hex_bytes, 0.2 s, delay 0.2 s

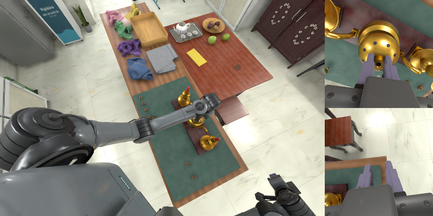R 531 661 -102, 50 82 26, 46 0 -89, 26. L 239 760 250, -1 100 0, 62 0 -78, 20. Base. Camera 978, 0 93 37, 100 0 0

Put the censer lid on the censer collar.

800800800800800800B8880A7FC84B800800800FFF800800800
